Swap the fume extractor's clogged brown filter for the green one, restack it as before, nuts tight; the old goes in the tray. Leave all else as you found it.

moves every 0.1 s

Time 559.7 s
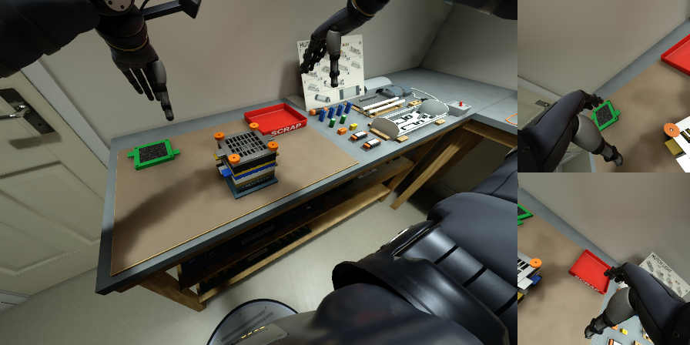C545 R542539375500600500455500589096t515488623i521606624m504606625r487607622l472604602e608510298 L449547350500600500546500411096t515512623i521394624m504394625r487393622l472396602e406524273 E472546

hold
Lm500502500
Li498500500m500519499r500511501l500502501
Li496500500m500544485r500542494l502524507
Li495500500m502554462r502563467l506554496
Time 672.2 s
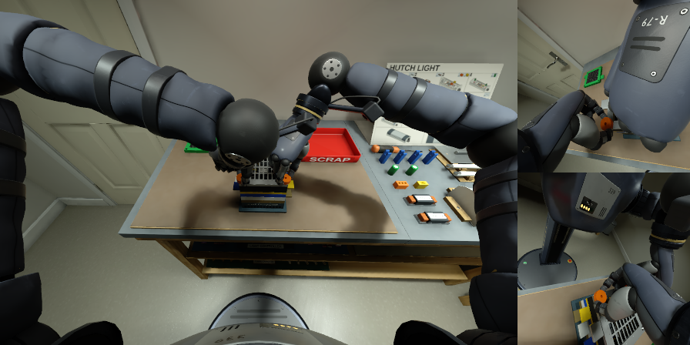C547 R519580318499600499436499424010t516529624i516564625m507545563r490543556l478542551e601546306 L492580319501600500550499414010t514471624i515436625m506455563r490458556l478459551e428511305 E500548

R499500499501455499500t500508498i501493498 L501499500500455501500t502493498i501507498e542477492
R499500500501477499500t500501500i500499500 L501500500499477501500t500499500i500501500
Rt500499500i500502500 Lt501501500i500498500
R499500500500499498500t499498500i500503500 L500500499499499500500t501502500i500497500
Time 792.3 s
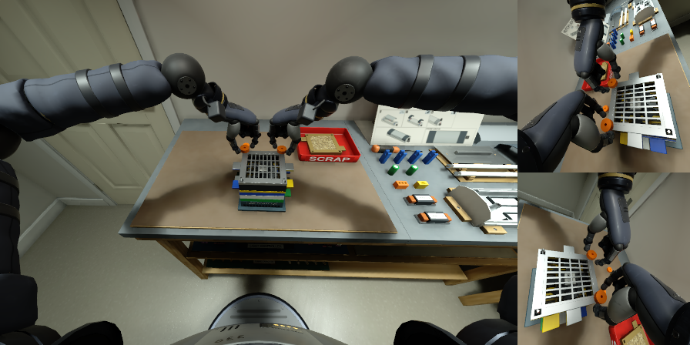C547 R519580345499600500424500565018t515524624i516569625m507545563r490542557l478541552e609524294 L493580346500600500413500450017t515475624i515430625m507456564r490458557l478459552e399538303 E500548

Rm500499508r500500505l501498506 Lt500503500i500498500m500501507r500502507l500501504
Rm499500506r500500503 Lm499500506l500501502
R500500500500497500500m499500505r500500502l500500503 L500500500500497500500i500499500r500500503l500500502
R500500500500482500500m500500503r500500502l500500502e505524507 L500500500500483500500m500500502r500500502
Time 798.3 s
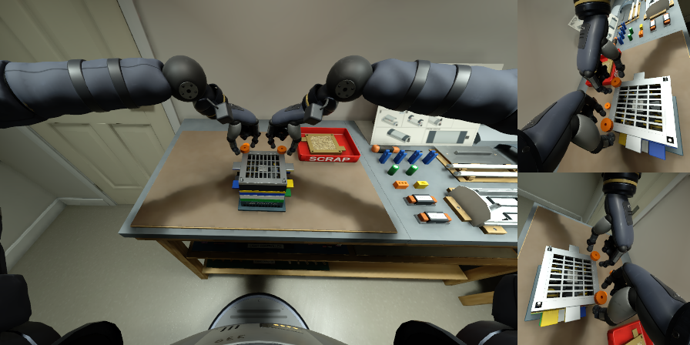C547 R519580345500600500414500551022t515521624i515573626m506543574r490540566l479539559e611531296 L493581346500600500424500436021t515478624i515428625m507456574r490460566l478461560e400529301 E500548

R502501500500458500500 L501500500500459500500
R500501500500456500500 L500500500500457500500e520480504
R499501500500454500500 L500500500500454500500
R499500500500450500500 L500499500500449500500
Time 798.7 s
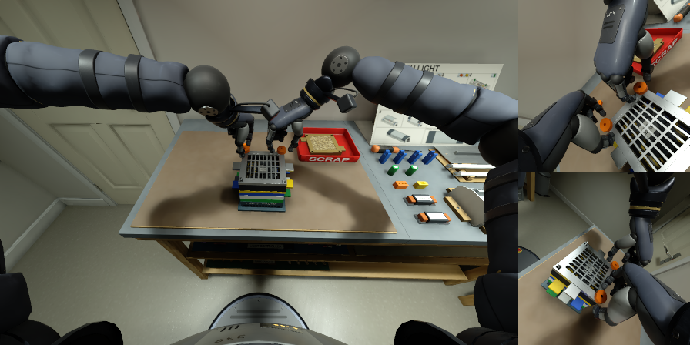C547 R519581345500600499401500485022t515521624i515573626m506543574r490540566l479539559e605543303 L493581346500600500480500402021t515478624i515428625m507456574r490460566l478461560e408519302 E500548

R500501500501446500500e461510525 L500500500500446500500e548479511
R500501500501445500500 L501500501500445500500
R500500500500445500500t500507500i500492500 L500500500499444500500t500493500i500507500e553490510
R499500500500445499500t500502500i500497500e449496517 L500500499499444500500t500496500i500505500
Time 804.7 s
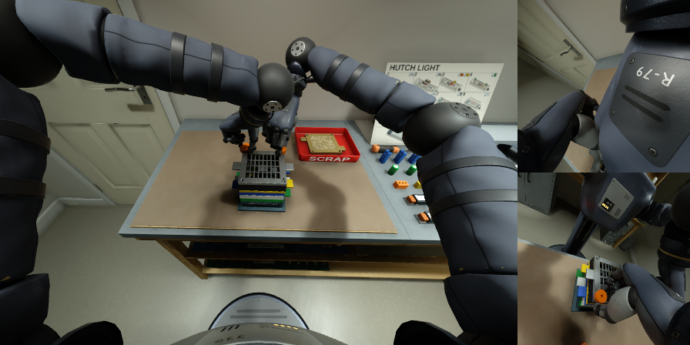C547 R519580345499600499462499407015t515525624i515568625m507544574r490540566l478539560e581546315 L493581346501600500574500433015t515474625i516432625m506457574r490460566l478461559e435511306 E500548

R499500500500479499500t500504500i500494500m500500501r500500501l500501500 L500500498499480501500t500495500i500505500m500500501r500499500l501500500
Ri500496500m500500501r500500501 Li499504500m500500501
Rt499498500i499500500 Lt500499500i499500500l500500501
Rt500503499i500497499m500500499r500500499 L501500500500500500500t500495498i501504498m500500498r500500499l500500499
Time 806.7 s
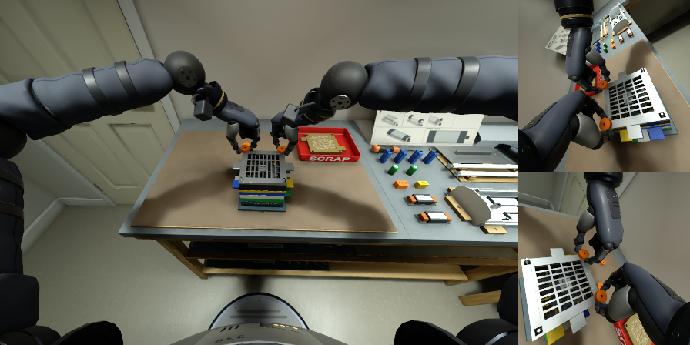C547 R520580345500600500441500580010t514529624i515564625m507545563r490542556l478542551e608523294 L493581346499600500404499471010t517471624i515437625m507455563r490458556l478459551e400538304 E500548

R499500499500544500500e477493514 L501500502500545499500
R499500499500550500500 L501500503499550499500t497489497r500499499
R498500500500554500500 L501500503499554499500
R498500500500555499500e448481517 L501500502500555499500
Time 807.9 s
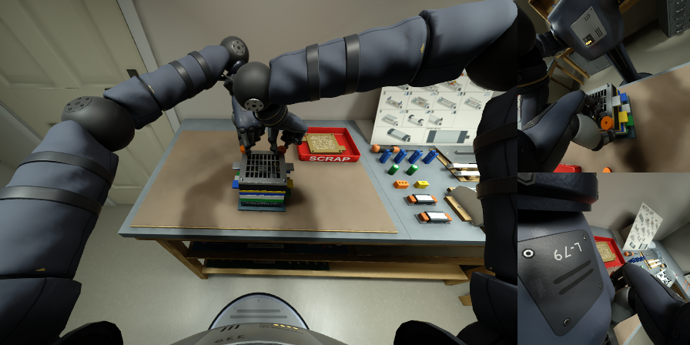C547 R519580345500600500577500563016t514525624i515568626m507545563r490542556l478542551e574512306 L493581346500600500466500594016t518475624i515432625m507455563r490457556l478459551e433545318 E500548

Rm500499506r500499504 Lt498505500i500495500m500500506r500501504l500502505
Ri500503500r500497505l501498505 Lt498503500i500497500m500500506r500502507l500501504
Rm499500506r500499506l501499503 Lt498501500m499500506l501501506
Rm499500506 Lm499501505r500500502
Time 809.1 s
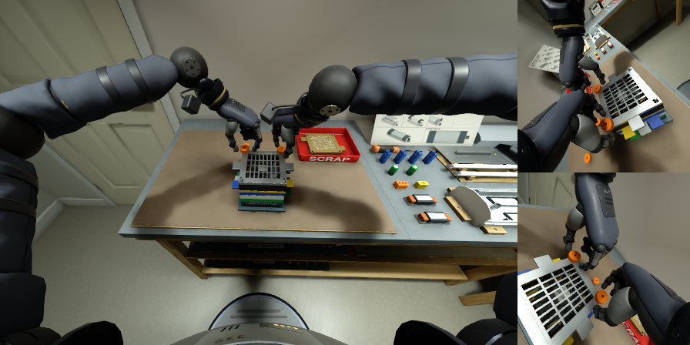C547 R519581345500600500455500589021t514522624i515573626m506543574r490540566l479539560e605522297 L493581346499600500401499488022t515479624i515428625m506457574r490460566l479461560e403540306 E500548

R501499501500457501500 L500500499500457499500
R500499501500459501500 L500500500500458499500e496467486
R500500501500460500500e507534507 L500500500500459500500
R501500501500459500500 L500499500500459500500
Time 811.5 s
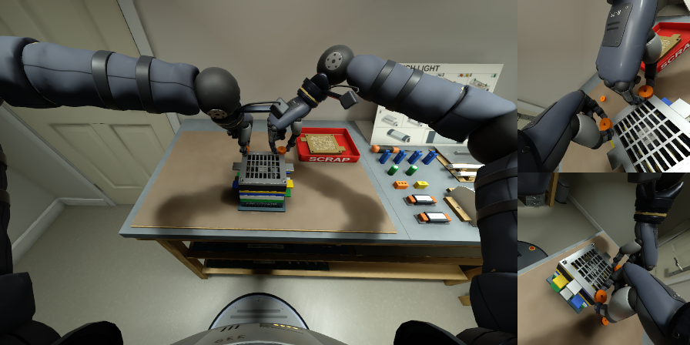C547 R519581345501600499401501490010t514529624i516563626m506544566r490541558l479540553e602544305 L493581346499600500475500403009t516470625i515436625m506456567r490460559l479460553e411520304 E500548

R500499500501548501500t502511497i501489496m500500497r500501498e527478476 L500500500500547499500
R501499500501544501500m500501498r500501498l500501499 L500501501500544499500m500500497l500499498
R501499500500542501500m500501498l500501499e509471483 L500500501500542499500m500499498r499499499
R500499500500541501500t503511497r499501499 L500500501500541500500
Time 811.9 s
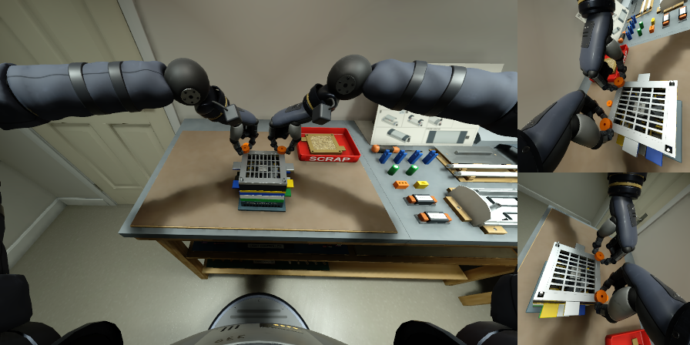C547 R520581345500600500415500553010t514529624i515563625m506545563r490542557l478542551e611533297 L493581346500600500421500439010t516471625i515437625m506456563r490458557l478459551e400530301 E500548

R500499500500541500500 L500500502499540500500
R500499500500541500500 L500500502499540500500i502510497r500499499l500499500
R499499500500541500500e480470501 L500500501500541500500
R499500499500544500500 L501501501500545500500t497487496r500499499
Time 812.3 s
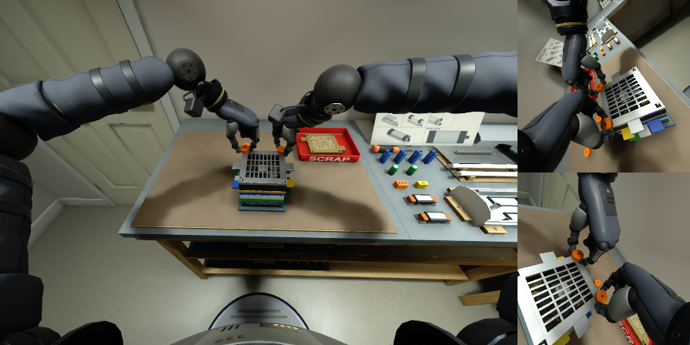C547 R520581345500600500462500593010t514529624i515563625m506545562r489543556l478542551e606521295 L493581346499600501400499496010t517471625i516437625m506455563r490458556l478458551e401540305 E500548

R499500499500549500500e462471509 L501501501499549500500
R499500500499553500500 L501500501499552500500
R499500500499555500500e447479514 L501500501499555500500
R499500500500555500500 L501500501499556500500
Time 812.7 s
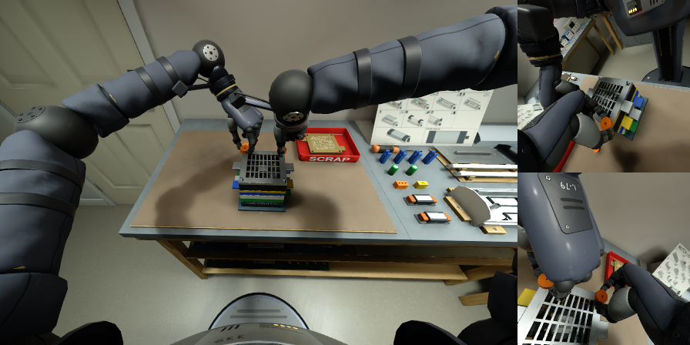C547 R520581345499600501539500592010t513530624i515564625m506545562r489543556l478542551e588510300 L493581346500600501427500568009t518470624i516436625m506455563r490457556l478458551e417547314 E500548

R499500500500555499500t504509498e446492513 L502500501499555501500t496489497e555497515
R499500499499541499500t502504499i501495499 L502500501499541501500t498495499i501505499
R499500499499519499500t500500499i500501500 L502499500499519501500t500501500i500501500
Rt500498500i500502500 Lt500502500i500499500
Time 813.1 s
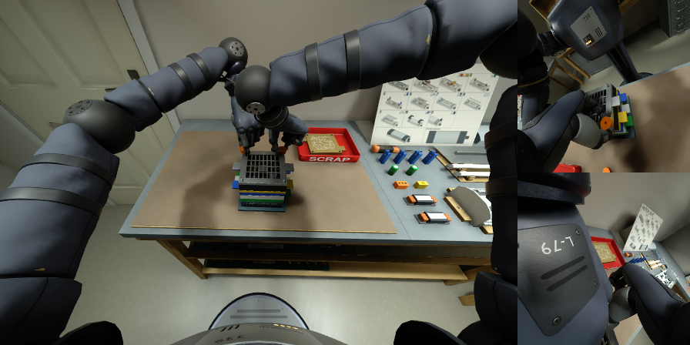C547 R520581345500600501577499564012t513528624i515565625m506545562r489543556l478542551e572508303 L493581346501600500466500594011t518471624i516435626m506455563r490457556l478458551e433546318 E500548

Rt500497500i500503500 Lt500503500i500498500
R499500499499500500500t500496500i500503500 L501500500500500501500t500504500i500497500
Rt501495500i500505500m500499503r500499502l500499502 Lt499507500i500494500m500501503r500501502l500501502
Rt501496501i500505500m500499506r501497504 Lt498505500i499495500m500501507r500501504
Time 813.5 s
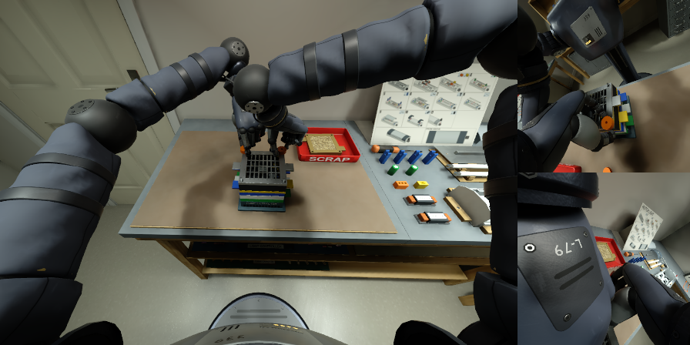C547 R519581345500600501577499564018t514524624i515570625m506544564r490542558l478541552e572508304 L493581346500600500466500594019t517477624i516430626m506456565r490458557l478459552e434546318 E500548

Rt501497501m500500507r500498506l501498505 Lm500502507r500503505l501502505
Rm500500506r500499504l500499503 Lt498501500m500500506r500501506l500501504
R500500500t501499500m500500505l500500503 Lm500500502l500500503
R500500500500486500500m500499504r500500502l500500502 L500500500500486500500m500500502r500499503l500500502
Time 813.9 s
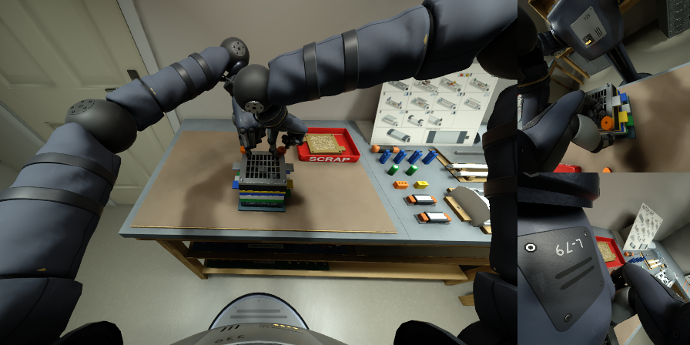C547 R519581345500600500575500566022t515521624i515573625m506544572r490540562l478540556e572509304 L493581346500600500464500593021t515479624i515428626m506457571r490459563l478460557e434546318 E500548

R500500500500463500500m500500502e532501492 L500500500500463500500m500500502r500500502e464501492
R501499500500450500500m500500501r500500502l501500502 L500499499500449500500m500500502r500500502l501500501
R501498499500446500500m500500501r500500502e552512487 L500498498500446500500m500499502l501500501
R500499499500446500500r500500502l500500501 L500500499500446499500r500500501
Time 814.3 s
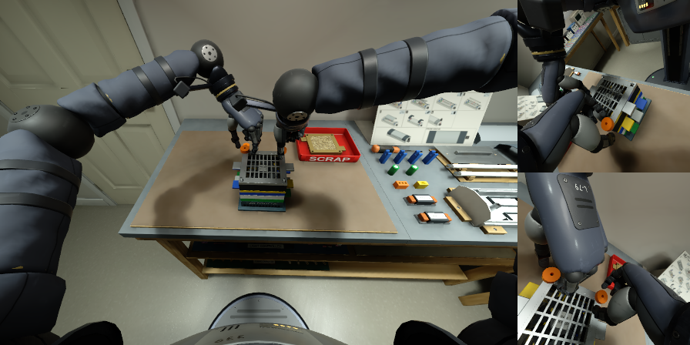C547 R519581345500600500511500599022t515521624i515573625m506543574r490540565l479540559e589511299 L493581346499600500410499544021t515479624i515428626m506457574r490459566l479460558e416546314 E500548

R500500500500447501500l500499501e548522486 L500500500501446499500l500501501e457488477
R501500501500450501500 L500500500500450499500
R501499500501455501500 L500499499500455499500l500501501e478473481
R501499500501459501500 L500499500500458499500
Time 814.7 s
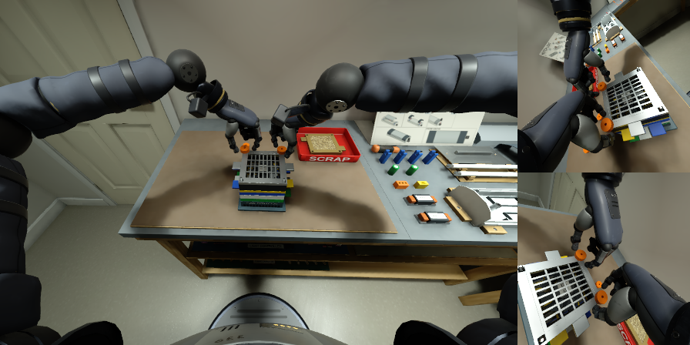C547 R519581345500600500442500582022t515521624i515573625m506543574r490540566l478539560e606521295 L493581346499600500404499473022t515479624i515428626m506456574r490459566l479461559e401539305 E500548

R501500501500460500500 L500500500500460499500
R500500501500461500500e509535508 L500501500500461500500
R500500501500461500500e503544514 L500500500500461500500
R502501501500459500500e495543517 L501499500500459500500
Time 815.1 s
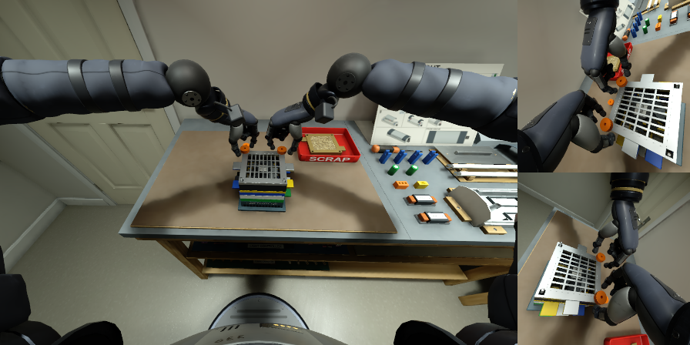C547 R519581345500600500406500535022t515521624i515573625m506543574r490540566l478539560e610536298 L493581346500600500435500424022t515479624i515428626m506456574r490459566l479461560e401527300 E500548

R501501500500457500500 L501500500500457500500e519490508
R500501500500453500500 L500500500500453500500
R499500501500449500500 L499500500500448500500
R499501500500446500500e459508525 L500499500500446500500
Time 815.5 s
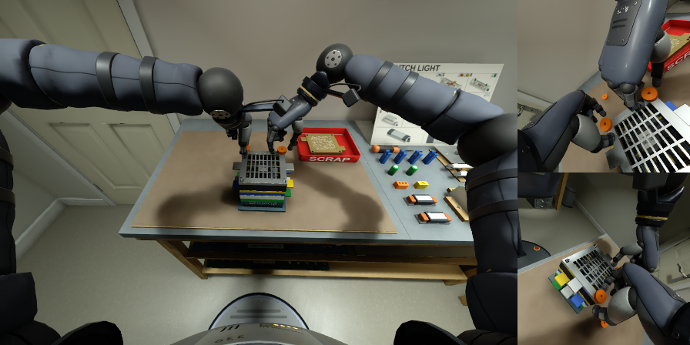C547 R520581345500600499407500463022t515521624i515573625m506543574r490540566l478539560e601546306 L493581346500600500503500400022t515479624i515428626m506456574r490459566l479461560e412521304 E500548

R500501500500445500500 L501500500500445500500e552482511
R500500500501445500500t500508500i500492500 L500500500500445501500t500491500i500506500e554484509
R499500500501445500500t500502500i500498500 L500499500499445501500t500489500
R499500500500458499500t501507499i501493499m500500499r500500499l501500499e461493510 L500500499499457500500t500495500i500507500
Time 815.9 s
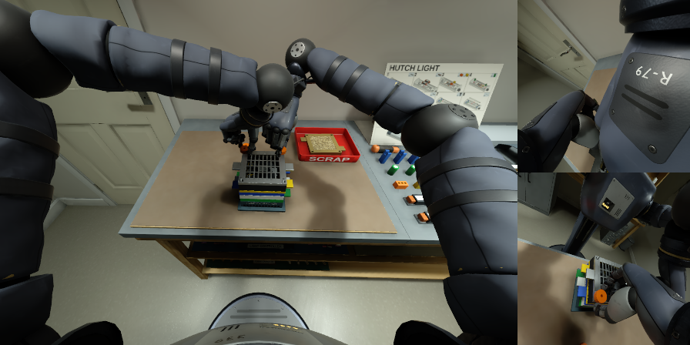C547 R519581345498600499462498407016t515525624i515569625m506543574r490540566l478539560e581547315 L493581346500600500574500433012t515472625i515433626m506456574r490459566l479461560e434515309 E500548

R499500500500480498500t500504500i500495500m500501500r501500500l501500500 L501500499500479500500t500501500i500507500
Rr500500501 L500500499t500497499i500505499
Rt499503500i499502500m500500501r500500501 Lt501492498i501508497m500500497r500500497l500499498
R501500500501500500500t500502499i500497499r499500500 Lt501493498i501507497l501500497
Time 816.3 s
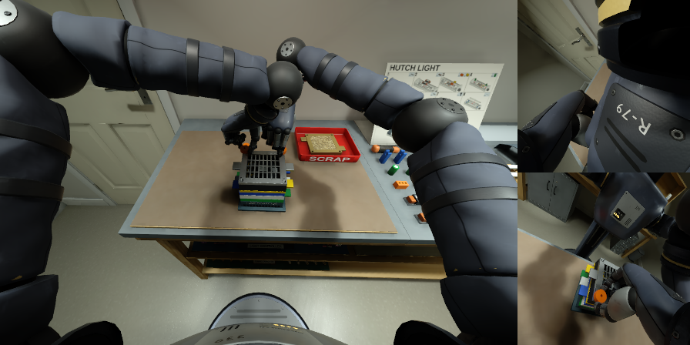C547 R519581345500600499472499404012t515528624i515566626m506544574r490540566l479539560e576545316 L493581346500600501581500441010t515471624i515435626m506456573r490459564l478461558e438516309 E500548

Rt501507498i501492498m500500498r500500497l500500498 Lt500493498i501508497m500500497r500500497l501499497
Rt501510497i502488497m500500497 L500500498499500500500t500493498m500500497r500500497l501499497
Rm500500497r500500497l501500497 Li501509498m500500497r500500497
Rt501510498i501489497m500500497r500500497 Lt500492498i501510497m500500497r500500497l500500498
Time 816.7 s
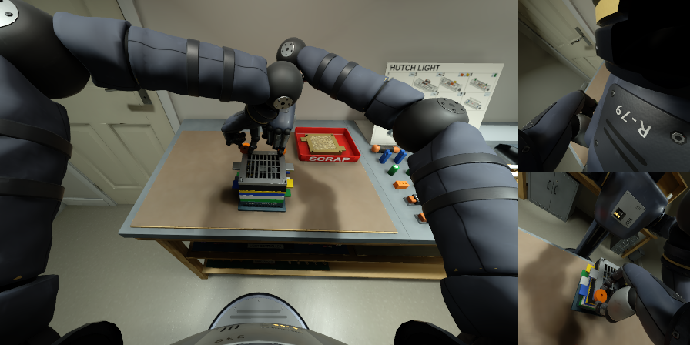C547 R519581345500600499472499404009t515530624i516565625m507544571r490540563l479539557e576545316 L493581346500600500581500441010t515470624i515435625m507456569r490459561l479460555e438516309 E500548

R500500500500512500500m500500497r500500497l501500498 L500500499500513500500t501491498i502512497m500500497r500500497l500500498
R500500500500534499500m500500497r500500497l500500498 L500500499500535500500m500500497l500500498e473496494
R500499499500550500500m500500497r500500497l500500498 L500500499499549500500i502511497m500500497r500499497l500499498
R500500499500555500500e551498480 L500500499500554500500t499490497i501510497m500500497l500499498
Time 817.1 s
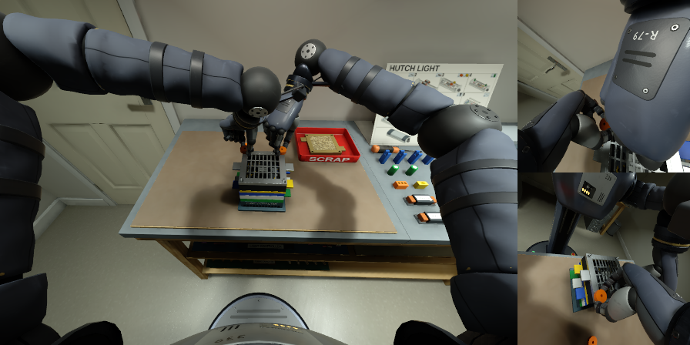C547 R519581345500600500426500432010t515529624i515564625m507544568r490540560l479539554e587546313 L493581346500600499539499408009t517470624i516436625m507456565r490459557l479459552e428516308 E500548

R500500500500555500500m500500497r500501497l500501498 L500500499500555500500e448513488
R500499500500555501500 L499500499500555500500m500499498r499499499l500499499
R500499500500553501500t502510497m500500497l500501498 L499500500500553499500e456521488
R500499500500549501500e528478476 L499500501500548499500
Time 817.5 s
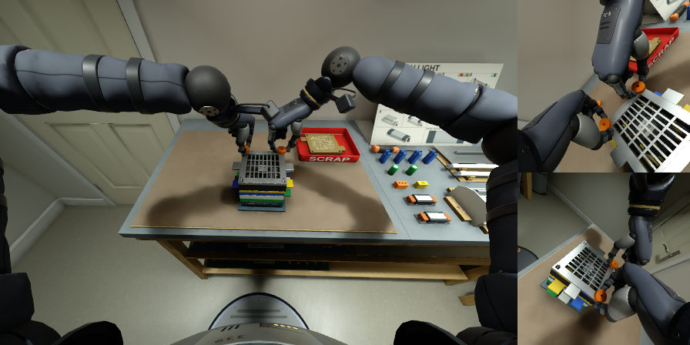C547 R519581345501600499400501506010t515529624i515564625m507544564r490541557l479541552e605542303 L493581346499600499460499408010t516470624i515437625m507455563r490458556l478458551e407523303 E500548

R500500499501545501500m500501498r499501499l500501499 L499500501500545499500
R500500499501542501500e510472483 L499500501500543499500
R499499500500541501500 L499500502500541499500
R499499499500541500500r500502499 L499500502500540499500e496531507
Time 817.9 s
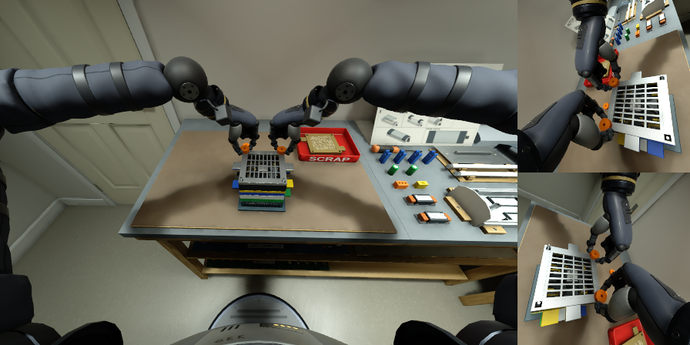C547 R520581345500600500424500565010t514529624i515564625m507545563r490541557l478541551e611530296 L493581346499600500413499450010t517471624i515437625m507455563r490458556l478458551e399532302 E500548

R499500499500541500500 L499500502500541499500
R499500500500541500500e480470501 L500500502500541499500
R499500500500544500500 L500500502500544500500
R499500500500548499500e462471510 L500500502499549500500t496489497i501508498r500499499
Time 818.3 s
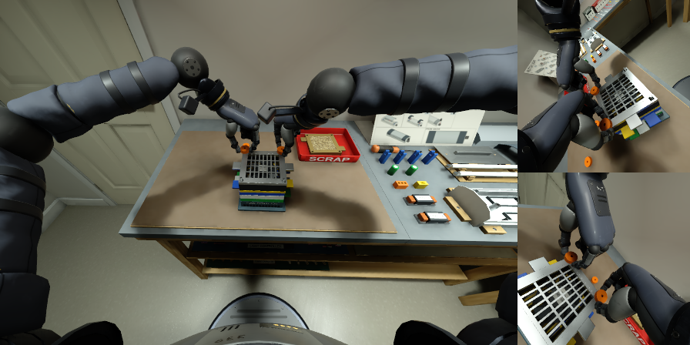C547 R520581345499600500478500598010t514530624i515565625m507545563r490543556l478541551e603519296 L493581346499600501401499513010t518471624i515437625m507455563r490458556l478458551e404543308 E500548

R498500500499552499500 L501500503499552499500
R498500500500554500500e447478514 L501500503499554499500e546507521
R499500500500555500500 L501500502499555500500
R499500500499555499500e446491512 L502500502500555500500e555497515
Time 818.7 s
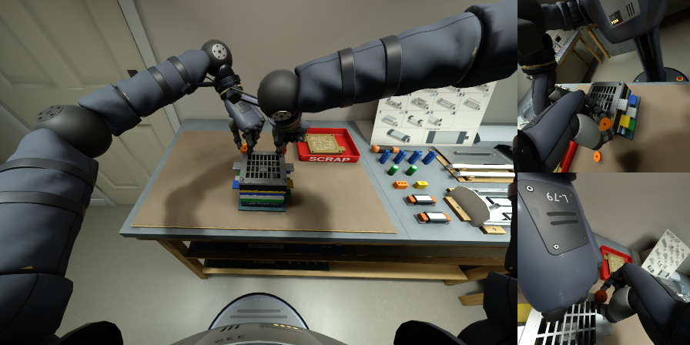C547 R520581345499600501556500583010t513530624i515565625m507545563r490543556l478541551e583510302 L493581346500600500441499581010t518471624i515436625m507455563r490457556l478458551e422547316 E500548

R498501500499543499500t502505499i501494499 L503500502499543500500t498495499i501505499e544491509
R498500500500521499500t499500500i500501500 L503499502499521500500t500501500i500501500
Rt500498500i500501500 Lt500502500i500499500
Rt501497500i500502500 Lt499503500i500498500
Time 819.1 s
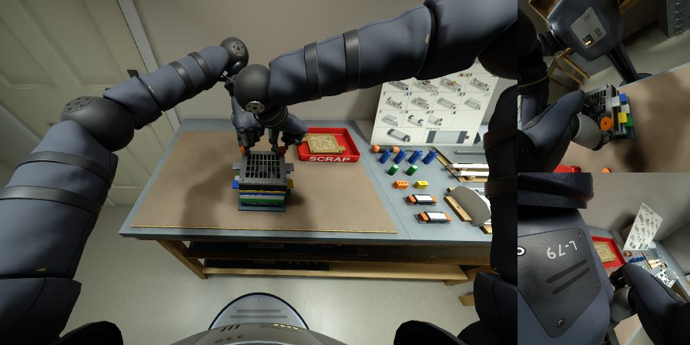C547 R519581345500600501577499564013t512528624i515567626m507545563r490543556l478541551e572509304 L493581346500600500466500594013t519473624i515434626m507455563r490457556l478458551e433545318 E500548

Rt501496500i500503500 Lt499504500i500497500
Rt501494500i500505500m500499503r500499502l500499502 Lt498506500i500495500m500501503r500501502l500501501
R500500499m500499507r500497503l500499504 Lt498504500i500495500m500501507r500502506l501503503
Rt501497501m500498507r500498506l500499503 Lt498503500m500502507r500502506l500501504
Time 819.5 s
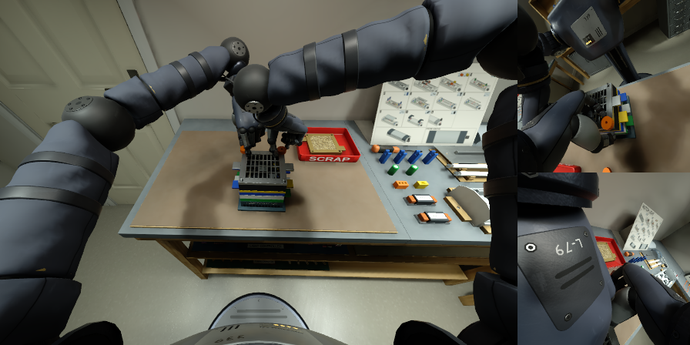C547 R519581345500600501577500564020t513523624i515572626m507544568r490541559l478540554e572509304 L493581346500600500466500594020t517478624i515429626m507456568r490459560l478460553e434545318 E500548

Rt501498501m499500506r500499504l501499505 Lt498501500m499500506r500502504l500501503
Rm499500505l501499504 Lm499500505r500500504l500499504
R500500500500488500500t501500500m500500502r500500502l501499504 L500500499500488500500l501501504
R500499500500466500500m500500502r500500502l500500502 L500500499501466500500m500500502r500499503l501501504
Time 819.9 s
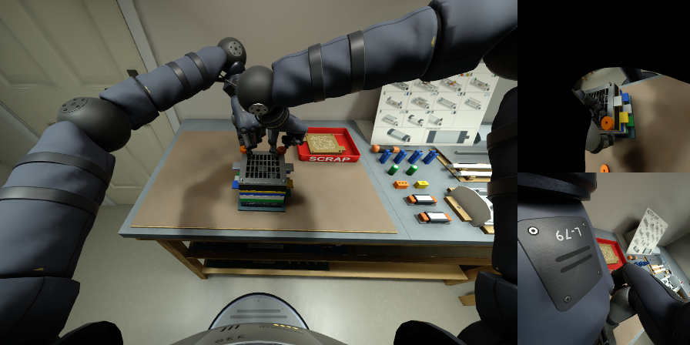C547 R519581345500600500567500574022t514521625i515573626m506543573r490540563l479539559e573509303 L493581346499600500453500588022t515479624i516428626m506457573r490460564l478461558e432545318 E500548

R501499500500450500500r500500502e546505489 L500500500501450500500r500500502e451500487
R501499499500446500500r500500502 L500499499500445499500
R501499499500446500500r500500502 L500499499500446499500e451493479
R501500500500447500500 L500499500500447499500
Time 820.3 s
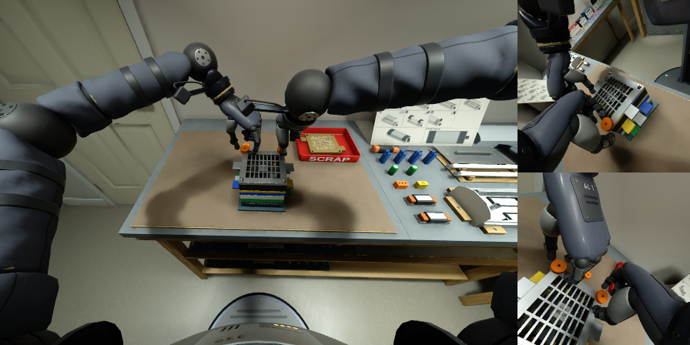C547 R519581345500600500492500600021t515522625i515573626m506543574r490540565l478539559e595514298 L493581346499600500404499527022t515479624i516428626m506457574r490460566l479461560e411544311 E500548

R501500500501450501500e540523487 L500499500500450499500
R500500500500455501500 L500499499500455499500e477474480
R500499500500458501500 L500499499500458499500
R501499501500460501500 L500500500500459499500e494470486
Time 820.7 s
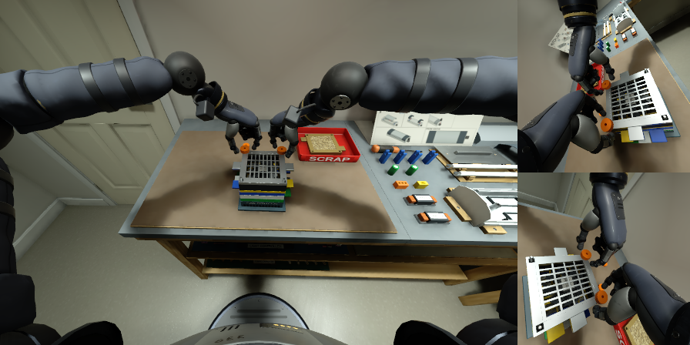C547 R519581345500600500432500573021t515522625i515573626m506543574r490540566l478539559e608523295 L493581346500600500408500461022t515479624i516428626m506457574r490460566l479461560e400534303 E500548

R501500502500461500500e510534507 L500500500500460500500
R500500501500461500500e505540512 L500499500500461500500
R501501500500459500500 L500500500500460500500
R501501500501458500500 L500500500500458500500e519484504
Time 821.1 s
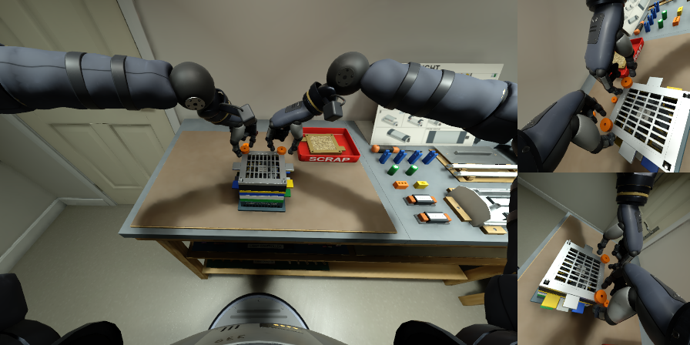C547 R519581345500600499404500529021t515522625i515573626m506543574r490540566l478539559e610538299 L493581346500600500440500420022t515479624i516428626m506457574r490460566l479461560e403521299 E500548

R500500500501456500500 L500500500500455500500e524495512
R499500501500451500500 L500499501500451500500
R499501501500447500500 L501500501500447500500
R500501500500445500500e455506525 L501500500500445500500e552483512
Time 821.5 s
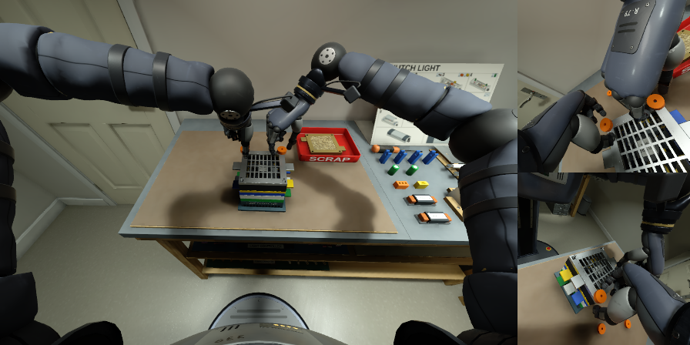C547 R519581345499600499414499449021t515522625i515573626m506543574r490540566l478539559e598546308 L493581346500600500519500402022t515479624i516428626m506457574r490460566l479461560e417516304 E500548

R500500499500445500500t500507500i500492500 L501499500500444500500t500494500i500507500
R499500499501445499500t500502500i500496500 L500499499500444500500e551495509
R499501500501454499500t501507499i501492499m500500499r500500499l501500499 L500501498499454501500i500506499r500500499l500500499
R499500501500475499500t500505500i500493500m500500501r500500501l501500500 L500500499499475501500t500497500i500505499r500501500l501500500
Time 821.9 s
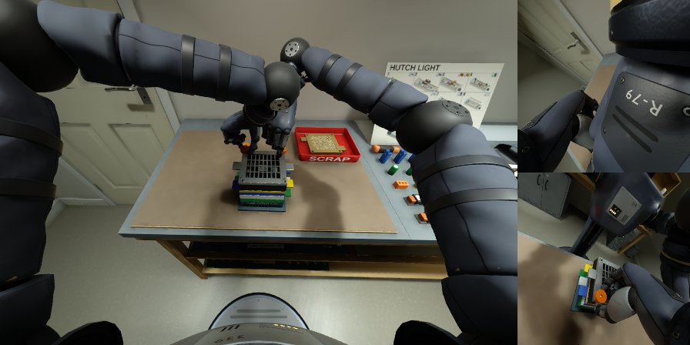C547 R519581345499600499470499405012t515527624i516566625m506543573r490540565l479539559e578546316 L493581346500600501579500439013t516473624i516434625m506457574r490460566l479461559e437513308 E500548

R500500500r500500501 Lt500497500i500505500r500500501l500500501
Rt500500499i500498500 Lt499497500i499499500r500500501l500500501
R500500500501500499500t500504498i501494497m500501499r500500499l500500499 Lt499500500i500501500
Rt501510497i502491496m500500497r500500497l500500497e499496500 Lt500497499i501506498r500500499l500500499
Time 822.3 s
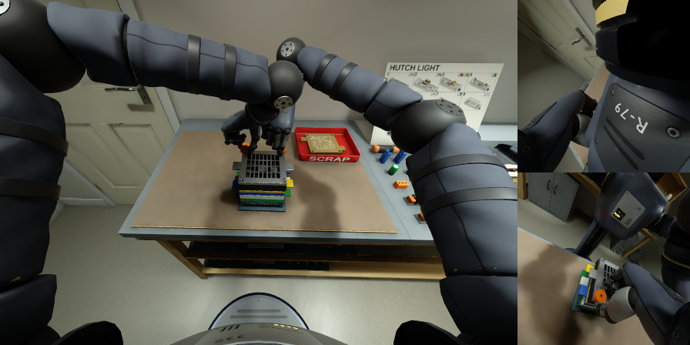C547 R519581345500600499472499404011t515528624i515564625m506544574r490540566l479539559e576546317 L493581346500600500581500441011t515472624i515434626m506456574r490460567l479461560e439514308 E500548

R501500500t501511497i502490496 Lt500492498i501510497m500500497r500500497l501500497
Rm500500497r500500497l501500497 Lt501490497i501512496
Rm500500497r500500497 Li501511497m500500497r500500497l501499497
Rt501509498m500500497r500500497l501501498 Lm500500497r500500497l501500497
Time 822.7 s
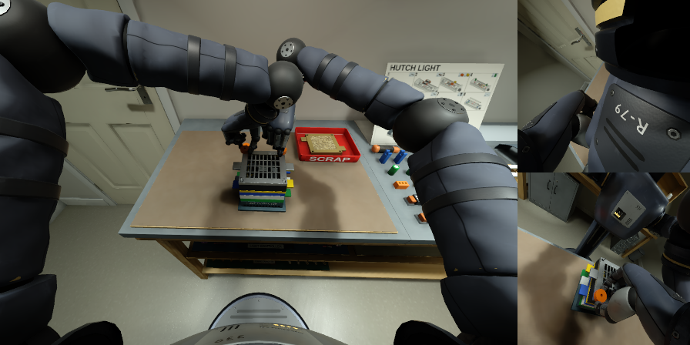C547 R519581345500600499472499404010t515529624i516564625m506544570r490540562l479539555e576545316 L493581346500600500580500441009t515470624i515436625m506456571r490460563l479461556e439514308 E500548

Ri501489497m500500497r500500497l500500498 Lm500500497r500500497l501500498
L501499499m500500497r500500497l500500498
Rm500500497r500501497l500500498 Lm500500497r500500497l500500498
hold
